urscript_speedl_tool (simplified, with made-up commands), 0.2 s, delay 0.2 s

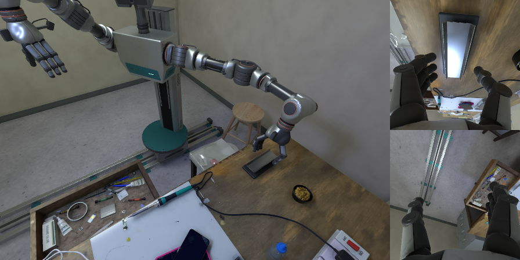R -548 281 624, 0 100 0, 89 0 -46, 126, tips 0 -75 145, 23 74 147, 0 74 147, -23 74 147. L 318 605 481, -22 97 -14, 55 1 -83, 75, tips 0 48 145, 23 -44 147, 0 -44 147, -23 -44 147. Base. Camera 1437, 1 69 72, 100 -1 0

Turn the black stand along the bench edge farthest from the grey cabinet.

right: speedl(in_tool([0.000, 0.000, 0.000, 0.00, 0.00, 0.00]), a=5)
right: rq_move(0)
right: set_thumb([0.000, 0.000, 0.000])
right: set_index([0.000, 0.000, 0.000])
right: set_middle([0.000, 0.000, 0.000])
right: set_ring([0.000, 0.000, 0.000])
left: speedl(in_tool([0.000, -0.001, 0.048, 0.00, 0.00, 0.00]), a=5)
left: rq_move(116)
left: set_thumb([0.000, -0.008, 0.000])
left: set_index([0.000, 0.006, 0.000])
left: set_middle([0.000, 0.006, 0.000])
left: set_ring([0.000, 0.006, 0.000])
set_base([0.000, 0.000, 0.00])
